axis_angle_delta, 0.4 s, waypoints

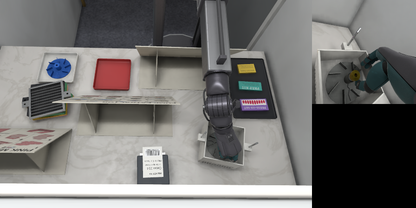R 879 23 106, 3 1 -100, 87 50 3, 43, tips 14 18 123, 23 75 123, 6 76 123, -8 31 78, -18 32 70. Base. Camera 1032 -267 902, -40 4 -92, 3 100 3

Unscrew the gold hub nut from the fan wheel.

position: 1.4 2.0 0.0; rotation: -0.17 -0.94 0.31 0.2; gripper: 3.8; thumb: 0.1 0.4 -0.1; index: 0.0 0.0 0.0; middle: 0.0 0.1 0.0; ring: 0.0 0.0 0.0; little: 0.0 0.0 0.0
base: 0.0 0.0 0.0
